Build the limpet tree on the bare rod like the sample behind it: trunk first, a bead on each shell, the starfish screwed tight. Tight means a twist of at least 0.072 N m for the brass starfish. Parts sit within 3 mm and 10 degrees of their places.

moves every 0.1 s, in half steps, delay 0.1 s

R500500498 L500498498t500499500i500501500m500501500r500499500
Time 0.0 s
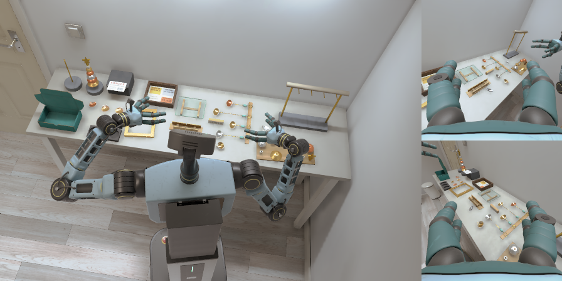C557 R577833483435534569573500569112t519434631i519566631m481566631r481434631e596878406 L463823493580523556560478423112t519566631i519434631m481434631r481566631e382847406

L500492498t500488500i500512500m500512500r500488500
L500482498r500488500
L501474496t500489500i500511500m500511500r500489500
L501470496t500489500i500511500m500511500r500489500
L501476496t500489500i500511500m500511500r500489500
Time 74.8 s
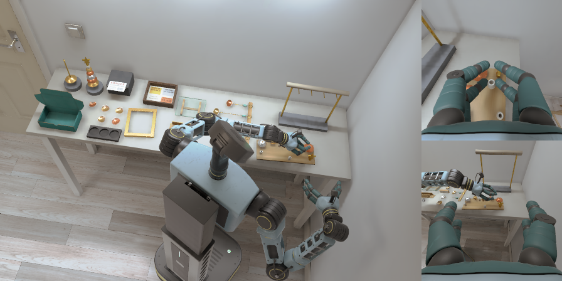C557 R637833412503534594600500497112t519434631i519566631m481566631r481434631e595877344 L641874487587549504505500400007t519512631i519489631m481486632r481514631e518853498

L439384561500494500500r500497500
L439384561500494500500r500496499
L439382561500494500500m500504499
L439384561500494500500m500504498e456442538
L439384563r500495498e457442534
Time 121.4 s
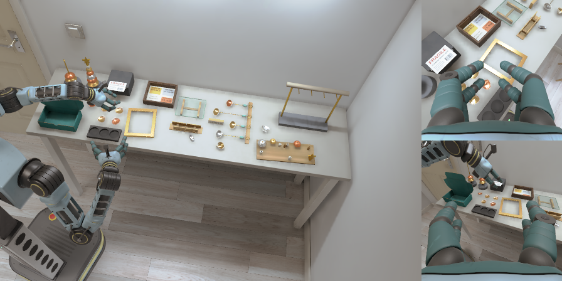C557 R421833453480534592598500521112t519434631i519566631m481566631r481434631e398877376 L411855526558574535552499415026t519521631i519479631m481479631r481520631e306832504

B516470493
B519466492
B522461491
B524457490
B526453489
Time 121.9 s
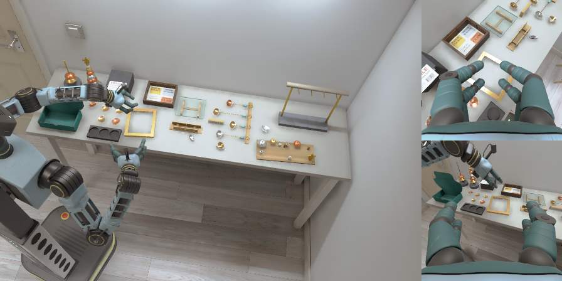C557 R442833450483534593598500518112t519434631i519566631m481566631r481434631e416877375 L434855524558574533550500413026t519521631i519479631m481479631r481520631e328832505

B529449488
B531445487
B532442486
B533440486
B534438485
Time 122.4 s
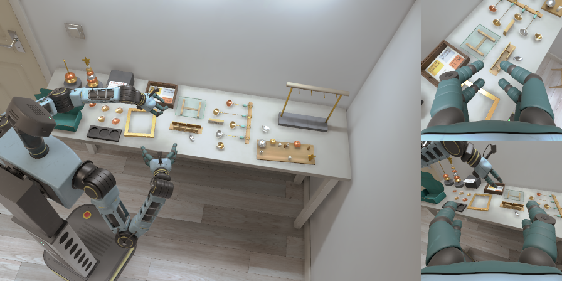C557 R479833446487534593599500513112t519434631i519566631m481566631r481434631e453877372 L476855520560574530545500411026t519521631i519479631m481479631r481520631e373832507

B535437485
B535436485
B535436485
B535436485
B535437485
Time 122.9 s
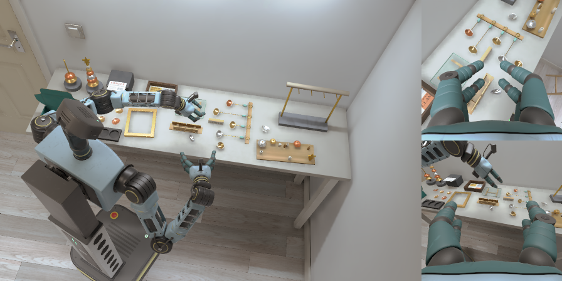C557 R516833440492534594600500508112t519434631i519566631m481566631r481434631e482877368 L516855514561574527541500409026t519521631i519479631m481479631r481520631e408832507

B534439485
B533442486
B531444487
B529447488
B527451488
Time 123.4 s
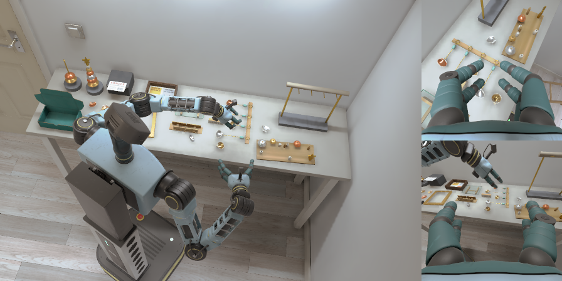C557 R554833432497534594600500503112t519434631i519566631m481566631r481434631e516877362 L558855506563574524536500407026t519521631i519479631m481479631r481520631e450832504

B525455489
B523459490
B521464492
B518469493
B514475494
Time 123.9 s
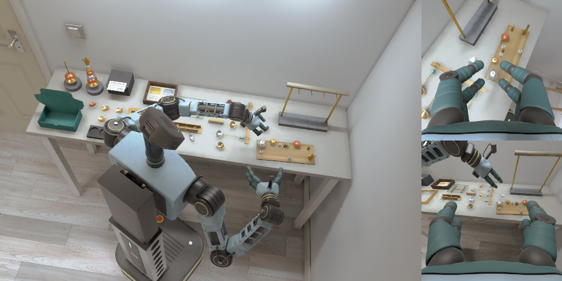C557 R582833425501534594600500499112t519434631i519566631m481566631r481434631e541877356 L589855498563574522532500405026t519521631i519479631m481479631r481520631e480832501

B511480495
B508486496
B504492498
hold
hold
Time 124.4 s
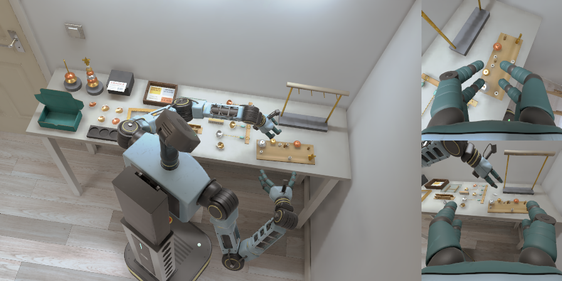C557 R593833421502534594600500497112t519434631i519566631m481566631r481434631e551877353 L601855495564574521531500405026t519521631i519479631m481479631r481520631e492832500

hold
hold
hold
hold
hold
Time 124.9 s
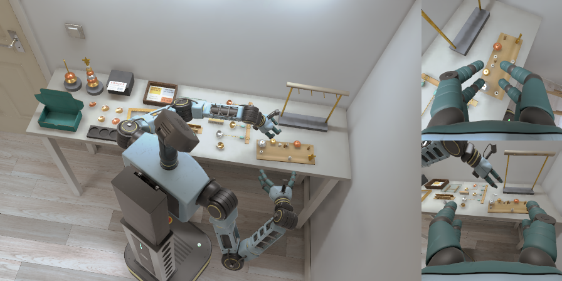C557 R593833422502534594600500497112t519434631i519566631m481566631r481434631e551877353 L601855495564574521531500405026t519521631i519479631m481479631r481520631e492832499

hold
L493510496
L491526492
L487552485
L480574480
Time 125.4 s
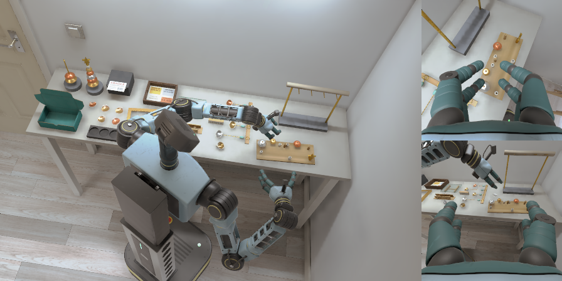C557 R593833421502534594600500497112t519434631i519566631m481566631r481434631e551877353 L600856495564574521531500405026t519521631i519479631m481479631r481520631e492832499

L474592477
L472604474e477554502
L474600475e478548500
L476590477
L479572482
